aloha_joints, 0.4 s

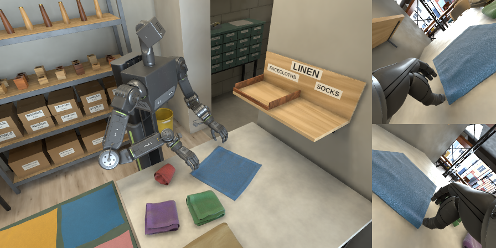R joints -1 49 -43 138 -15 -75 69, 389 -186 67, 27 -2 -96, 96 -9 27, 43, tips 12 11 105, 18 67 105, 3 68 105, -10 68 102, -23 70 92. L joints 3 21 -42 125 -14 -71 39, 430 55 65, 26 -4 -96, -95 17 -26, 43, tips 12 -11 104, 18 -67 105, 3 -68 105, -11 -68 102, -23 -70 92. Torso joints 715. Base. Camera 827 -860 907, -45 67 -58, 86 51 -8
[0.059, 0.362, -0.726, 2.190, -0.239, -1.248, 0.684, 0.54, 0.012, -0.011, 0.104, 0.018, -0.067, 0.105, 0.003, -0.068, 0.105, -0.011, -0.068, 0.102, -0.023, -0.070, 0.092, -0.015, 0.864, -0.755, 2.400, -0.265, -1.310, 1.203, 0.54, 0.012, 0.011, 0.105, 0.018, 0.067, 0.105, 0.003, 0.068, 0.105, -0.010, 0.068, 0.102, -0.023, 0.070, 0.092, 0.715, 0.000, 0.000, 0.000]

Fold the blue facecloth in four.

[0.270, 0.236, -0.688, 1.959, -0.064, -1.349, 0.598, 0.54, 0.012, -0.011, 0.104, 0.018, -0.067, 0.105, 0.003, -0.068, 0.105, -0.011, -0.068, 0.102, -0.023, -0.070, 0.091, 0.216, 0.764, -0.718, 2.211, 0.036, -1.377, 1.076, 0.54, 0.012, 0.011, 0.105, 0.018, 0.067, 0.105, 0.003, 0.068, 0.105, -0.010, 0.068, 0.102, -0.023, 0.069, 0.092, 0.715, 0.000, 0.000, 0.000]
